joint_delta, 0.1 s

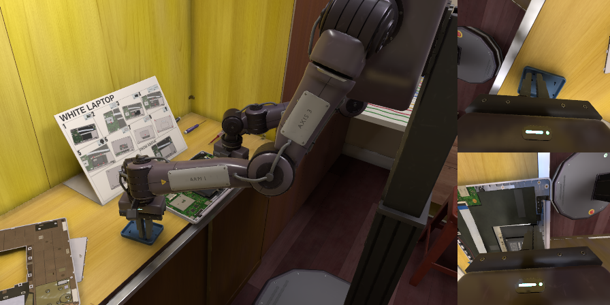R joints 7 -8 -36 69 9 -79 119, 413 32 787, 0 1 -100, -100 2 0, 1. L joints 11 19 13 62 -53 -71 -31, 463 389 789, 0 0 -100, 91 42 0, 9. Torso joints 872. Base. Camera -65 881 1501, 42 -73 -54, -85 -52 5

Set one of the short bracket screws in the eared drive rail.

R501500499498500501500499 L501505485486517516493501 B500500500
